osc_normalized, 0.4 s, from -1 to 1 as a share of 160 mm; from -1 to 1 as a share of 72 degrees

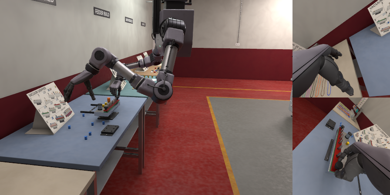R 359 -503 123, 1 -1 -100, 51 86 -1, 17, tips 15 24 124, 22 68 125, 5 44 74, -11 40 66, -27 37 60. L 498 375 335, 0 0 -100, -100 0 0, 96, tips 15 12 123, 26 -105 124, 5 -106 125, -16 -106 122, -40 -102 103. Base. Camera 293 1498 615, -9 -97 -24, -100 9 1

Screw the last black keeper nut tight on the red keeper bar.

[-0.004, 0.016, 0.001, 0.003, 0.000, 0.523, 0.79, 0.000, 0.031, 0.000, 0.002, -0.024, 0.000, 0.000, 0.000, 0.000, 0.000, 0.000, 0.000, 0.000, 0.000, 0.000, 0.000, 0.000, 0.000, 0.000, 0.000, 0.000, -1.00, 0.000, 0.000, 0.000, 0.000, 0.000, 0.000, 0.000, 0.000, 0.000, 0.000, 0.000, 0.000, 0.000, 0.000, 0.000, 0.000, 0.000, 0.000]
